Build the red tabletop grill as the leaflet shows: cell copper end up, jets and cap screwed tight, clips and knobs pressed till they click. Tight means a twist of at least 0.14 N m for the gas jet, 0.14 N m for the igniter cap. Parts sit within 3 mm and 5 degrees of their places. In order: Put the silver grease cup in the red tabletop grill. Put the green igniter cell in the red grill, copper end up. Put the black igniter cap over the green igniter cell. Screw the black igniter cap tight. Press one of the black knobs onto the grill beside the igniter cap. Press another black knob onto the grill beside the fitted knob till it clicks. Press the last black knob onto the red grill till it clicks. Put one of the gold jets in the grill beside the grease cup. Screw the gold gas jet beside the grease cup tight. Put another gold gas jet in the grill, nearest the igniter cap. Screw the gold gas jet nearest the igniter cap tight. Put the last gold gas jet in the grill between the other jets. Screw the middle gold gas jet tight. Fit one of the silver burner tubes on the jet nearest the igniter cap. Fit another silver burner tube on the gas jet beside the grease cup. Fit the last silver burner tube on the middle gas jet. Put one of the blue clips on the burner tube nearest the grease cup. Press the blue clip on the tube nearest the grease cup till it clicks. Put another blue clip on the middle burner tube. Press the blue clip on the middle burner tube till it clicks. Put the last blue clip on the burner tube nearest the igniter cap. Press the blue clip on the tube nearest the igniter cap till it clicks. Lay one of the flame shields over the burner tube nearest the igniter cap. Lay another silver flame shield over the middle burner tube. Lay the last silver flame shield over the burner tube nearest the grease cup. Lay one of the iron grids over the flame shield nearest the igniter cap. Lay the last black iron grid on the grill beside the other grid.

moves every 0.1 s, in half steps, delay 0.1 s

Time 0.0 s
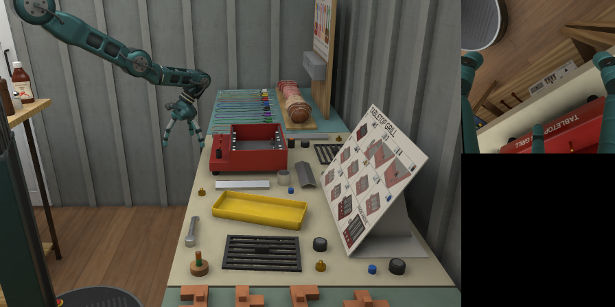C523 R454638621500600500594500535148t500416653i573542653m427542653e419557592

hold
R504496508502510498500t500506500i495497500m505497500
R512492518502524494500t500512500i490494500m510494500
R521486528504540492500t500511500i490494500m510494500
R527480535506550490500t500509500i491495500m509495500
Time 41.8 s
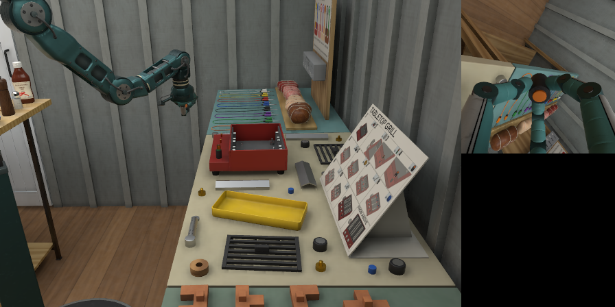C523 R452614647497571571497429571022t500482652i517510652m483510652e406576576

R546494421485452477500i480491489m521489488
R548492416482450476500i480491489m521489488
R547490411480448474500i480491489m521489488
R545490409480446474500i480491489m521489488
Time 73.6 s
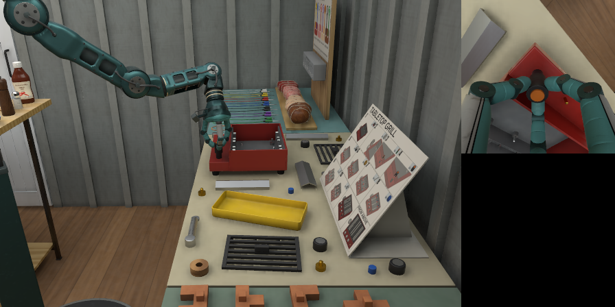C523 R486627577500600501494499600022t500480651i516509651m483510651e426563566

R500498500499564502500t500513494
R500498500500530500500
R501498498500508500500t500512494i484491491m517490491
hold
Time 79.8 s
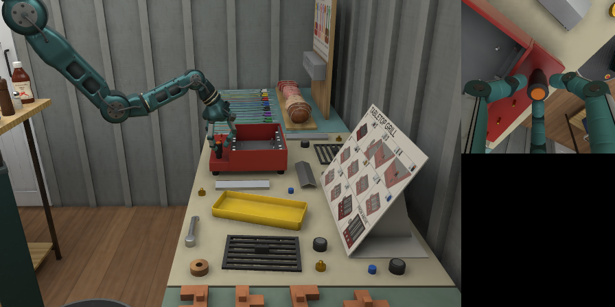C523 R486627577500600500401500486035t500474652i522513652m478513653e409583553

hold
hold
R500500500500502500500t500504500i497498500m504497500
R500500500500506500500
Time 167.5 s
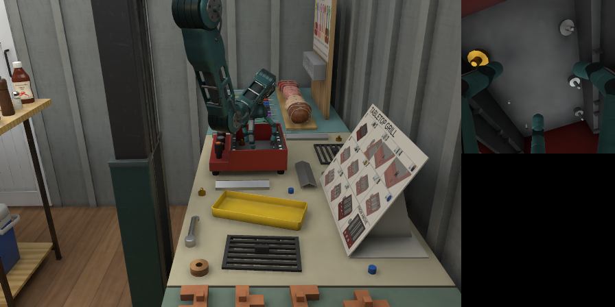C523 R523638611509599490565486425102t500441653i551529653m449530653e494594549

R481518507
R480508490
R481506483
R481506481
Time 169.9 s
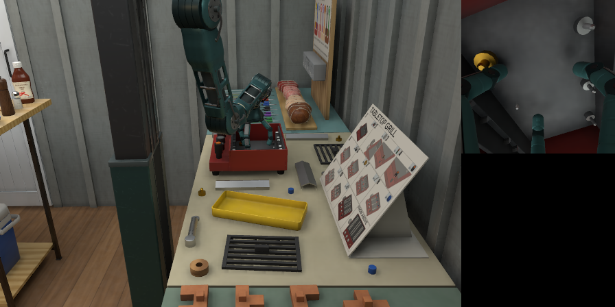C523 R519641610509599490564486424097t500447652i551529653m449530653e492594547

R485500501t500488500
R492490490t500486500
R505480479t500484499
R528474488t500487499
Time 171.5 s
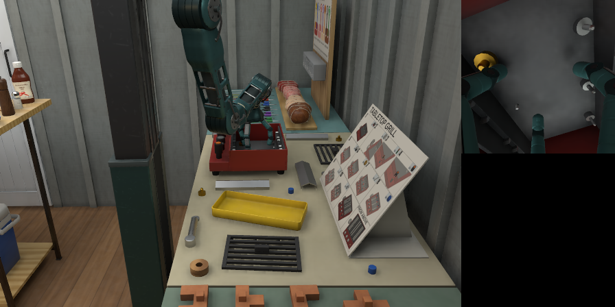C523 R519641610509599490564486424097t500447652i551529653m449530653e492594547

R485500499t500488500
R492492488t500486500
R503482480t500484500
R522476486t500487499
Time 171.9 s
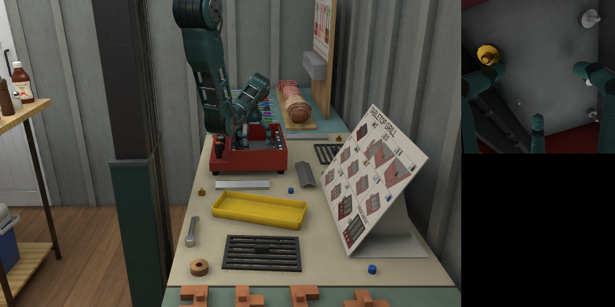C523 R518639608509599490564486425104t500437652i551529653m449530653e491595545

R535476498t500496500
R529484503t500506501
Rt500508501
Rt500507500
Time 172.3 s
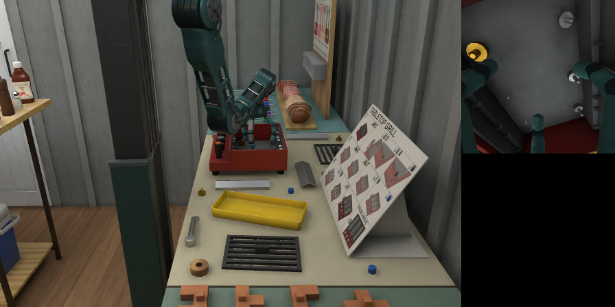C523 R523636608509599490565486425104t500438653i551529653m449530653e494594547

hold
hold
hold
R503516527
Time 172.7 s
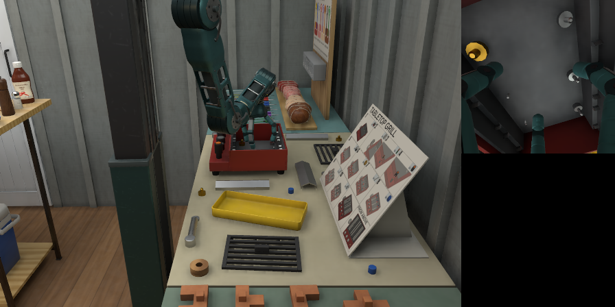C523 R522636608509599489565486425102t500441652i551529653m449530653e494594547

R503528545
R492528532
R481518507
R480508490
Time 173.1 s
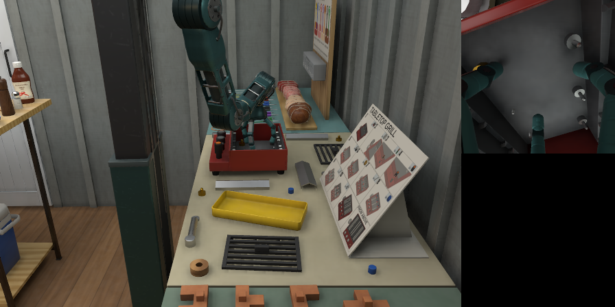C523 R522641614509599490564486425100t500443652i551529653m449530653e494593551

R481504483
R481504481t500496500
R479504484498496501500t500493501
R481504490
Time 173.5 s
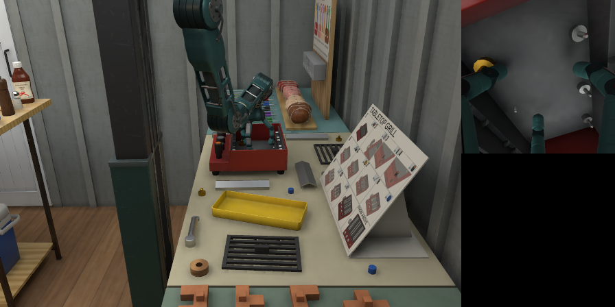C523 R520641611509599490564486424098t500447652i551529653m449530653e493594548

R483504495t500490500
R483502500t500489500
R483502500t500487499
R490492489t500485499
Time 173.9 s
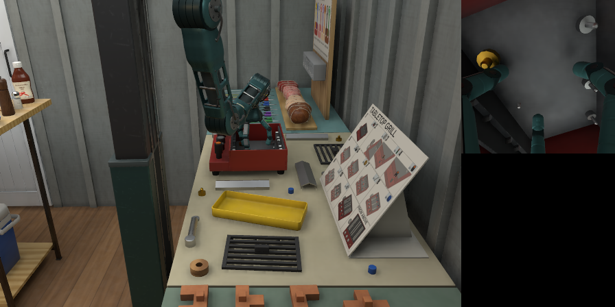C523 R518641610510599490564486424096t500449653i551529653m449530653e492594547

R503482480t500483499
R523476488t500486499
R535476498t500495500
R529484503t500506501
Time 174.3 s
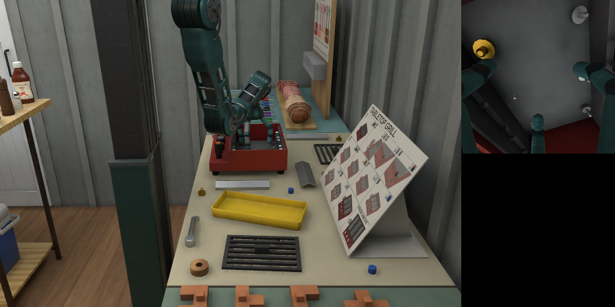C523 R520637608510599490565486425108t500432652i551529653m449530653e492595546

Rt500509501
Rt500508500
hold
hold
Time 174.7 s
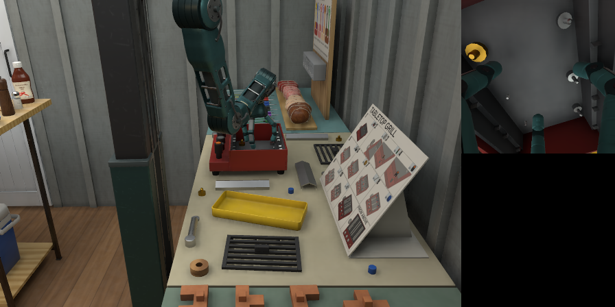C523 R523636608509599490565486425102t500440652i551529653m449530653e494594547

hold
R502516525
R503530544
R492528532
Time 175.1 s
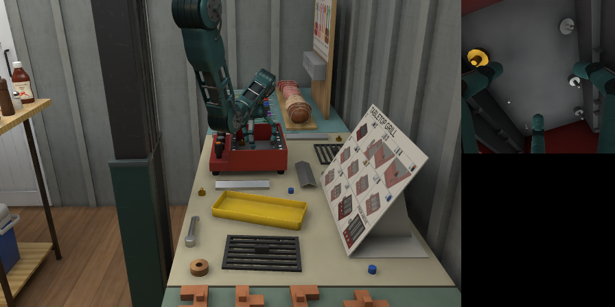C523 R523638611509599489565486425102t500441652i551529653m449530653e494594548

R481516507
R480508490
R481506483
R482506479t500496501
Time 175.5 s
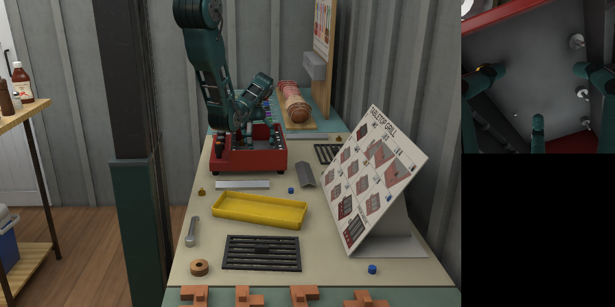C523 R521641613510599491563486424098t500446652i551529653m449530653e493594549

R479504482t500494501
R478504487t500492501
R478504493t500490500
R482502498t500488500
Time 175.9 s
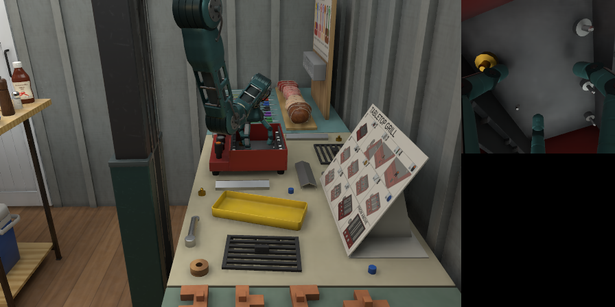C523 R519641611510599490564486424097t500448653i551529653m449530653e492594547

R482502498t500486499
R492494488t500485499
R503484478t500483499
R521476486t500486499
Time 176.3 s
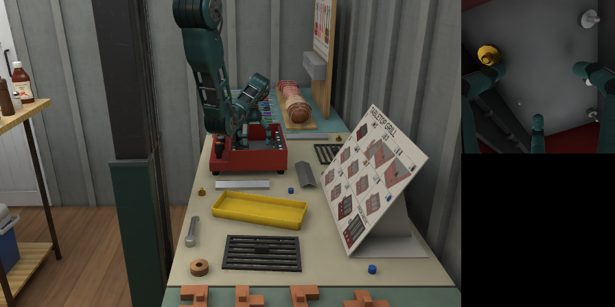C523 R517640608509599490564486425102t500441652i551529653m449530653e491595546

R534474499t500497500
R529484503t500506501
Rt500509501
hold
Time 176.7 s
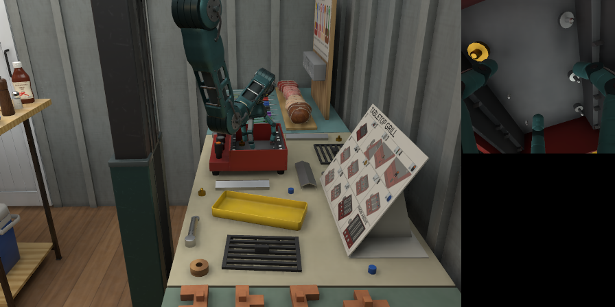C523 R522636608509599490565486425105t500436653i551529653m449530653e494594547

R498498501
hold
hold
R512502517
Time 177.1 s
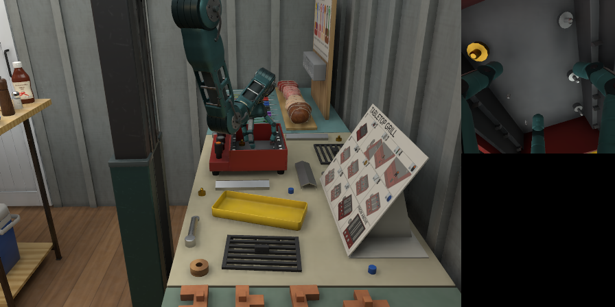C523 R522636608509599490565486425102t500441653i551529653m449530653e494594547

R518504534
R504510541
R480518535
R474520518
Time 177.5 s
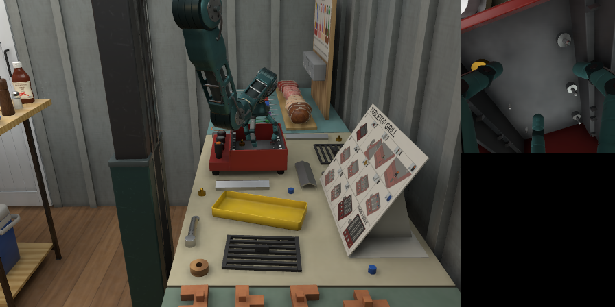C523 R524638614509599489565486425102t500441653i551529653m449530653e496592552

R480520498
R486518486
R487520481
R489520474
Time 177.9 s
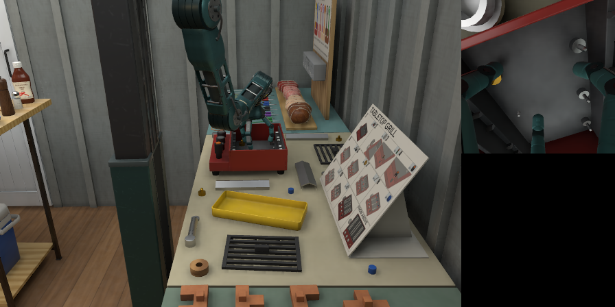C523 R521640616510599491564487424102t500441653i551529653m449530653e494593551

R489520468
R487518464t500502500
R485518463
R484516461t500507501
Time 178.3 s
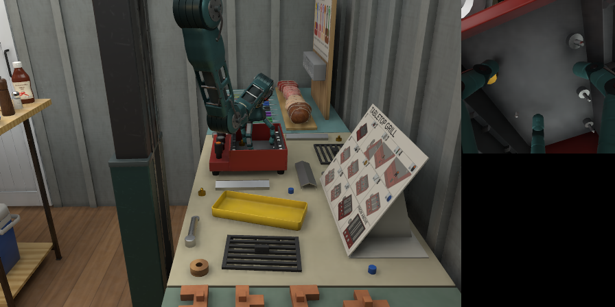C523 R522641614510599494561489422106t500434652i551529653m449530653e493594547

R485516459t500510501
R484516461t500513501
Rt500517501
Rt500520501
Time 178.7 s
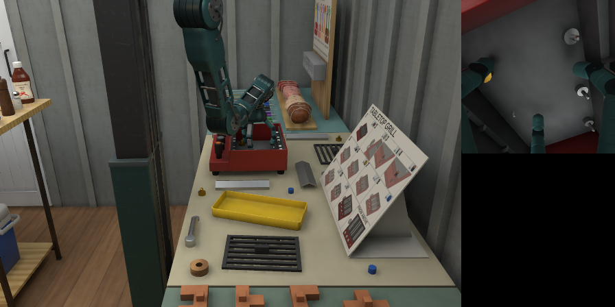C523 R522641612510599495560490421109t500430651i551529653m449530653e492595546

Rt500522501
R482514466t500524501
R485514463t500525501
R487514462t500527501
Rt500529500
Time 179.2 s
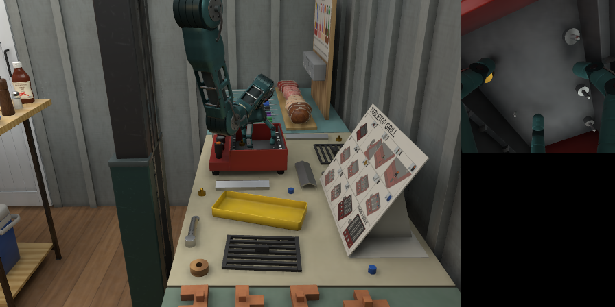C523 R522641612510599494560490420108t500431652i551529653m449530653e492595546

Rt500529499
Rt500505500
R502504499t500496501
Rt500490501
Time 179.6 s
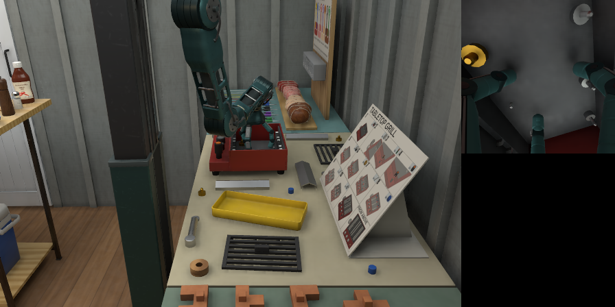C523 R520643607509599491564487424089t500460651i551529653m449530653e492595545

R503502503t500487501
R505486496t500484501
R506470494t500484501
R508466499
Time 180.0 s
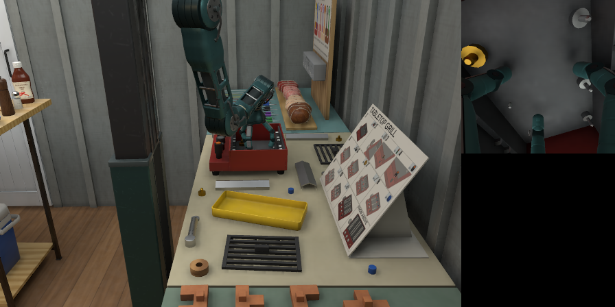C523 R521641607509599490565486425098t500446652i551529653m449530653e492595546

R508472506t500497500
R506484506
R504494505
hold
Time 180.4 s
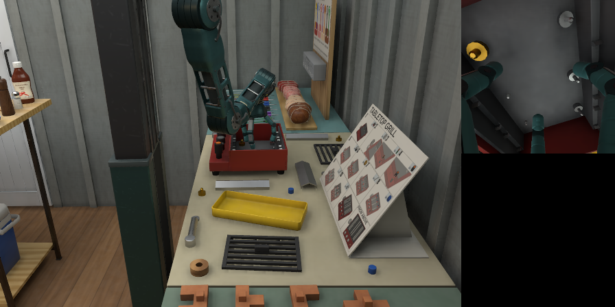C523 R522636608509599490565486425102t500441652i551529653m449530653e494594547

hold
R512502515
R518506532
R503512539
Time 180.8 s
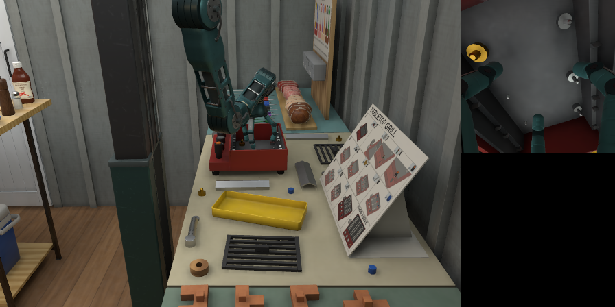C523 R523636609509599490565486425102t500441652i551529653m449530653e495594548

R480520535
R476522517
R482518498
R486518486
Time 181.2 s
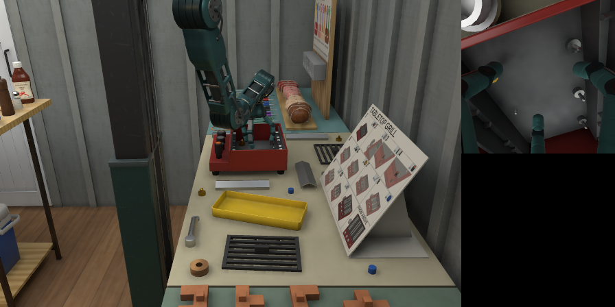C523 R522640616509599489565486425102t500441652i551529653m449530653e495592552

R487520481
R487520475
R489520468
R487518464
